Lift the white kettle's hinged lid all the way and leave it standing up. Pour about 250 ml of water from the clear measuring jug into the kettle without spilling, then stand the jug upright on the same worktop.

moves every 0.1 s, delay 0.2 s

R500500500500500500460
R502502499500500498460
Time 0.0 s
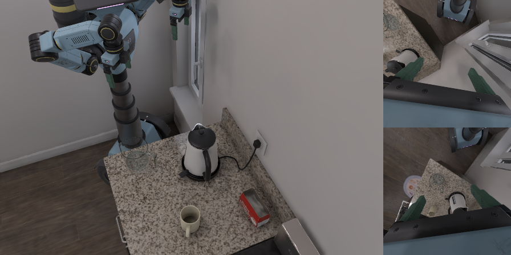C551 R434722490500600501540499592110e366696501 L491720560500600501539500592110e460697619

R505505498499501494460
R509508496498501489460
R512511495497501485464
R514513494497501483500
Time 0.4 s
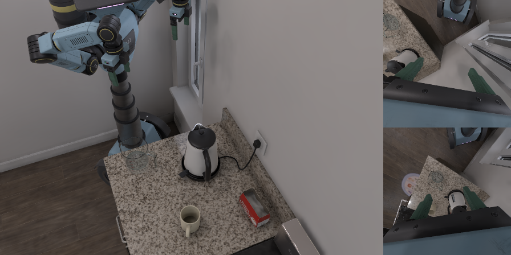C551 R436724489506600500541498591069e364697501 L491720560500600501539500592110e460697619

R516513494497501482500
R517514493496502482500
R517514493496502482500
R518514493496501482500
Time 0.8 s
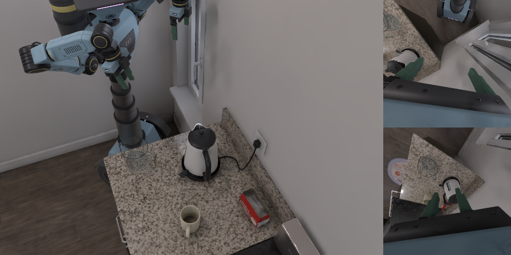C551 R442729486532595494541492591040e357704495 L491720560500600501539500592110e460697619

R519515492495500482500
R520516492495500482500
R520516492495500482500
R521516492494500483500
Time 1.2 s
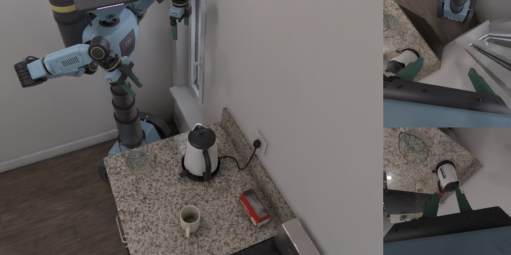C551 R451736483556582487540487591040e350716489 L491720560500600501539500592110e460697619

R522517492494500483500
R523518492494500482500
R524519491493499482500
R526520491493498483500
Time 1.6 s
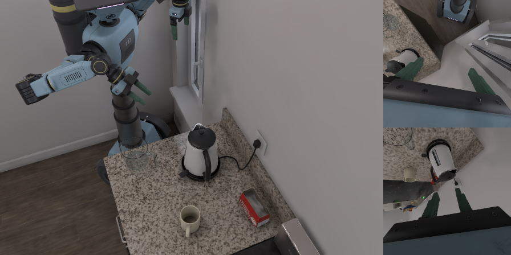C551 R460744479575563481536485592040e348731482 L491720560500600501539500592110e460697619

R529521492493498483500e519564488
R531522491492497483500e521562494
R532525490491496484500e515550499
R534528489491495485500
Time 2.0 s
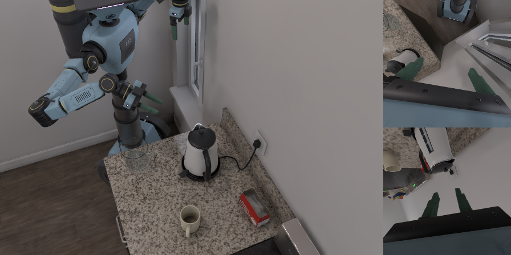C551 R472753476589539478529486595040e353756476 L491720560500600501539500592110e460697619

R537529490492493486500
R538530491492492487500
R536530491493492489500
R530525492494493492500
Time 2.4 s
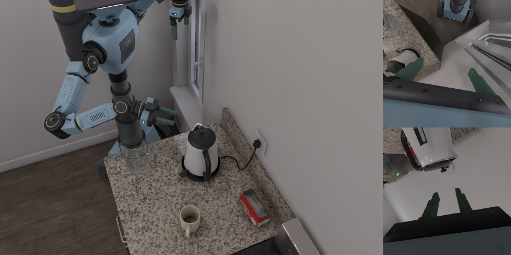C551 R488766471597516483518493598040e362778477 L491720560500600501539500592110e460698619

R521518494496495494500
R512510495498497497500
R504504497
hold
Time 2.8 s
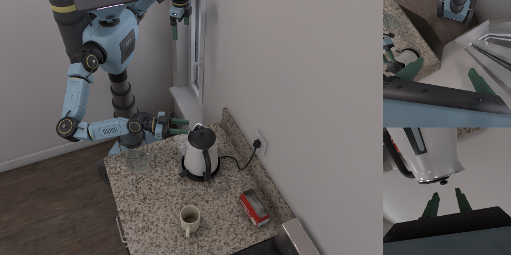C551 R499776469600503492508499600040e371787478 L491720560500600501539499592110e460697619

hold
R501500499500500500497
R507501498e506496498
R513501496e512494497
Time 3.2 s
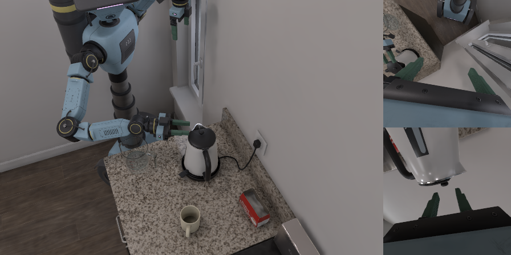C551 R500776469600503493507500600040e372787478 L491720560500600501539500592110e460698619

R519501495e518494497
R523502495e522495498
R524501496e523495499
R522501498e521497500
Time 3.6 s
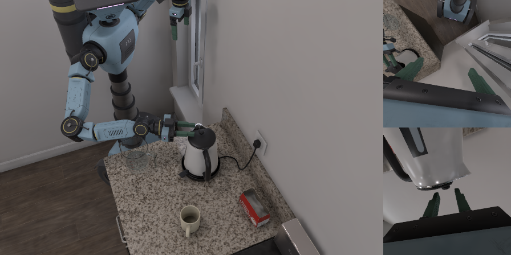C551 R506777467600503493507500600037e377785477 L491720560500600501539499592110e460697619

R516501499e516498500
R511500499
R506499499
hold
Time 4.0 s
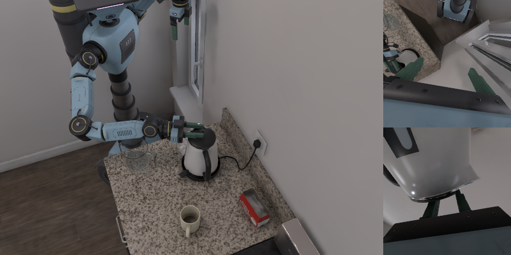C551 R515777466600503493507500600037e386783477 L491720560500600501539500592110e460697619

hold
R499501500500500500497
hold
R500500500500500500497
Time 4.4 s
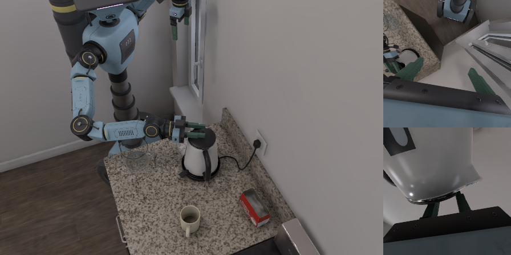C551 R516777466600503493507500600036e387783477 L491720560500600501539500592110e460698619

hold
R500500500500500500497
hold
R500500500500500500497
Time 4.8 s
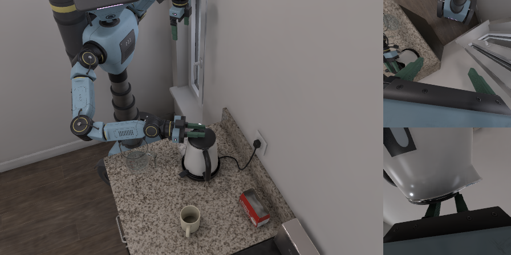C551 R516777466600503493507500600028e387783477 L491720560500600501539500592110e460698619

hold
R500500500500500500497
hold
hold
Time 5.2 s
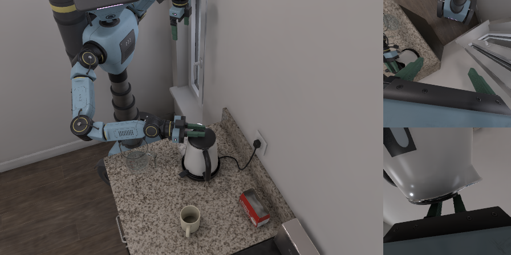C551 R516777466600503493507500600024e387783477 L491720560500600501539500592110e460698619

R500498499503500501500
R500496498507500502500
R500494496510500502500e500486496
R501492495513500502500e501482495
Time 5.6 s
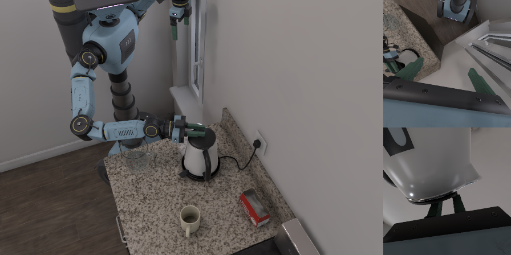C551 R516777466600504493507497600024e387782477 L491720560500600501539500592110e460698619

R501490494516500503500
R501490493517500504500
R501491492518500504500
R501491492518500504500
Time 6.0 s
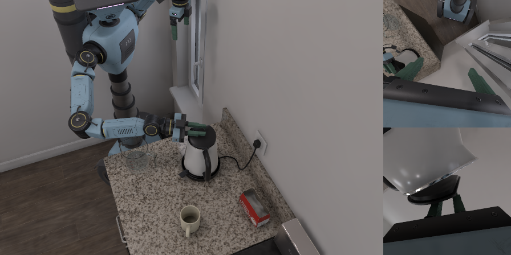C551 R516773464599510494508475597024e388775475 L491720560500600501539500592110e460697619

R501491491518500504500
R501492491518500503500
R501493490518500503500
R501493490518500504500
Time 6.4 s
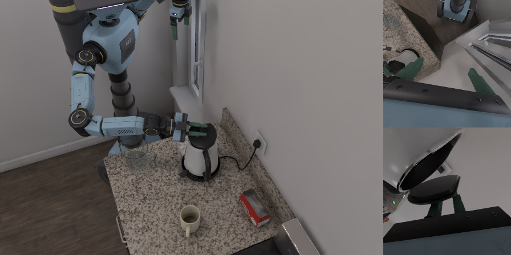C551 R517769460599516498510450586024e389770474 L491720560500600501539500592110e460697619

R502494489518500504500
R502494488518500503500
R502495488518500503500
R501496488518500503500
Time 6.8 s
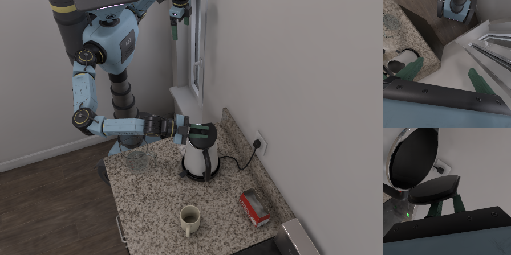C551 R518766455598522503514428568024e393769474 L491720560500600501539499592110e460697619

R501497488518500503500
R502497488518500504500
R502498488518500504500
R501499488517500503500
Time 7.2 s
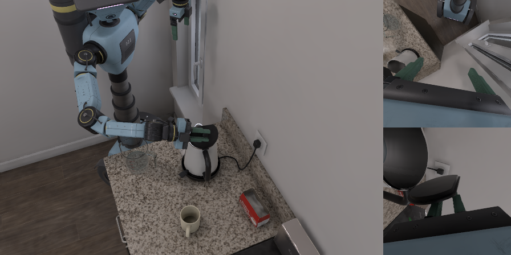C551 R519765450596525510518413546024e399768475 L491720560500600501539499592110e460697619

R501499490515500502500
R501499491513500502500
R500499493510500502500
R500499495506500501500
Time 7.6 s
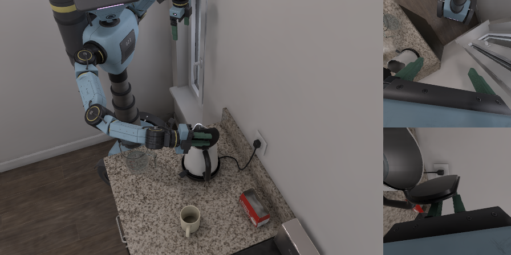C551 R520766445595526517522405523024e407766478 L491720560500600501539499592110e460697619

R499498498503500500500
hold
hold
R500498499499501500517
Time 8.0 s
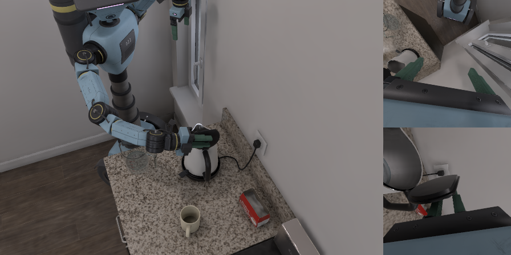C551 R520766444595526519524404514024e411765479 L491720560500600501539500592110e460697619

hold
R500502500500500500500
R500503500
R494500499
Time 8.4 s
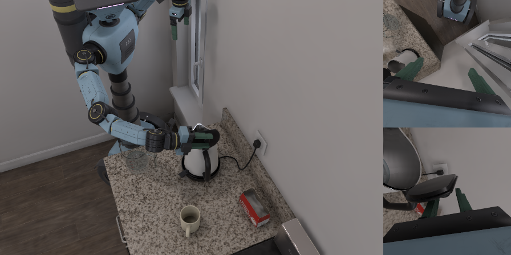C551 R520765444595526518524404515041e410764479 L491720560500600501539500592110e460697619

R484496497
R475491495501501498500
R471485494503502495500
R475481495506503492500
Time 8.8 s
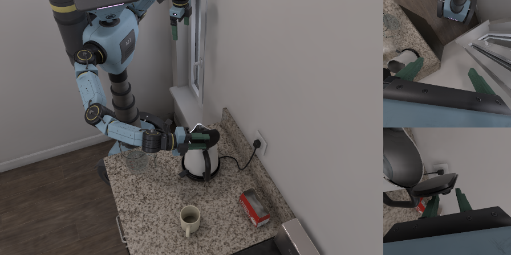C551 R516764443595525518523404514041e407765477 L491720560500600501539500592110e460697619

R486478498509504488500
R493478500510505486497
R495480500511506486500
R494481499512506486500
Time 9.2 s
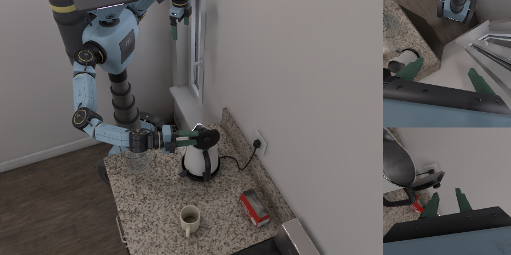C551 R507755441598509515509400503041e394768474 L491720560500600501539500592110e460697619

R494482499512506486500
R494484500512507487500
R494486500512507488500
R493487500512507488500
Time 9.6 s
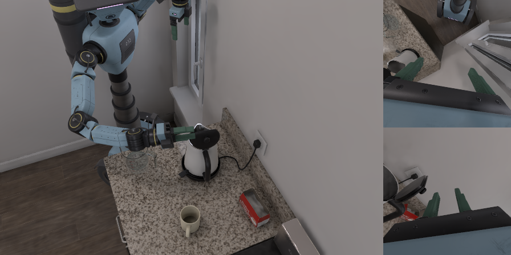C551 R504747441599487504488402486038e388774474 L491720560500600501539500592110e460697619

R493489501513507488497
R493491501513507489500
R493493501513507489500
R492495502514508489500
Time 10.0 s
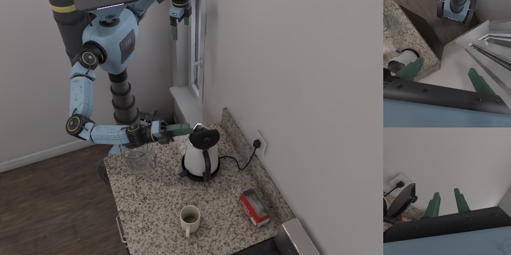C551 R501742441595470489468410470035e384780475 L491720560500600501539500592110e460697619

R492497502514508490500
R492498502514508491500
R492500502514509491500
R491503503514509491500
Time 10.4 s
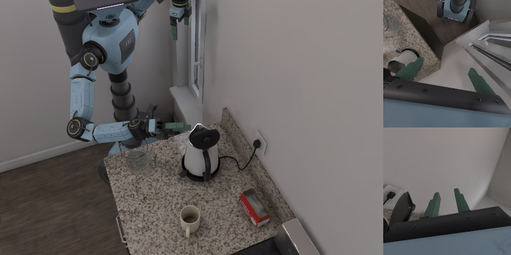C551 R497740441587460470451424458035e383786478 L491720560500600501539500592110e460697619

R491506503514509492500
R491508503514510493500
R491510504514510493500e511520512
R491512505514510493500
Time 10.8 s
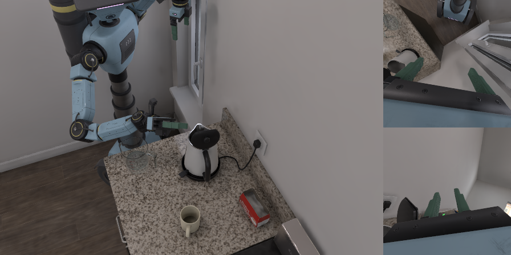C551 R493742443576459450436441451035e383792480 L491720560500600501539499592110e460697619

R490514505514511493500
R490516506514511494500
R490519507514511494500
R490521507513512494500
